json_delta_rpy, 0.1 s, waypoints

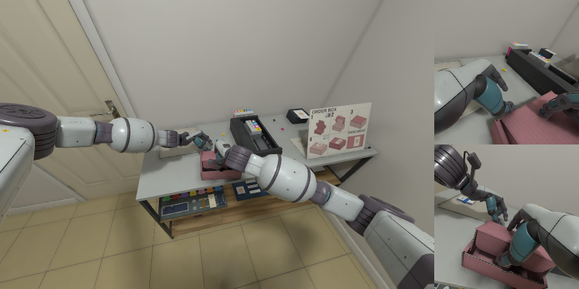R 639 0 110, 19 23 -95, 97 8 21, 49, tips 22 9 153, 21 104 154, 9 54 88. L 767 46 70, -13 -72 -69, -98 17 0, 19, tips 22 -31 153, 23 -86 155, 9 -54 93. Base. Head 0 45. Camera 148 0 700, 71 0 -70, 0 -100 0

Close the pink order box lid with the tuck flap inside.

{"right": {"position": {"x": -8.4, "y": -0.2, "z": -4.5}, "rotation": {"roll": -0.5, "pitch": 4.1, "yaw": 0.0}, "grip": 0.41, "thumb": {"thumb_x": 0.0, "thumb_y": -0.3, "thumb_z": 0.0}, "index": {"index_x": 0.0, "index_y": -1.3, "index_z": 0.0}}, "left": {"position": {"x": 0.7, "y": 0.0, "z": -0.2}, "grip": 0.18, "thumb": {"thumb_x": 0.0, "thumb_y": 1.5, "thumb_z": 0.0}, "index": {"index_x": 0.0, "index_y": -1.0, "index_z": 0.0}, "middle": {"middle_x": -0.1, "middle_y": -0.2, "middle_z": -0.4}}, "base": {"forward": -0.1, "left": 0.3, "turn_left": 0.0}, "head": {"pan": -0.8, "tilt": 0.0}}
